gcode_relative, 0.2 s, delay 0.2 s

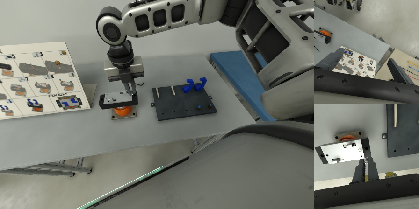R 407 -47 158, 0 0 -100, -17 -98 0, 9. L 325 393 495, 0 0 -100, 0 100 0, 110. Base. Head -23 54. Camera 107 -28 458, 54 -23 -81, -39 -92 0

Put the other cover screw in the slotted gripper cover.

T1 G91 G1 X17.9 Y41.5 Z-1.4 A-0.1 B-0.3 C20.9 S0.0
